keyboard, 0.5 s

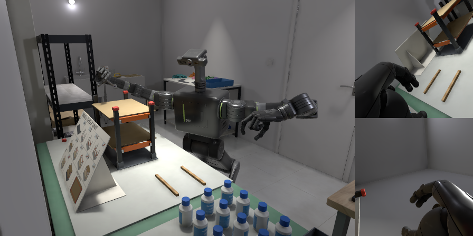R -415 200 1296, -8 31 -95, 64 -71 -28, 46, tips 15 21 124, 23 83 126, 7 82 125, -10 40 65, -21 39 58. L 295 354 905, -43 90 2, 90 43 -7, 44, tips 15 -17 124, 24 -76 126, 7 -76 125, -10 -40 66, -21 -39 59. Base. Camera 598, 0 30 95, 100 0 0

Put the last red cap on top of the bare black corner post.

R> a104 f24 w31 k13 e22 l10 z8 thumb -1 -9 1 middle 0 2 1 ring 0 0 1 little 0 0 1
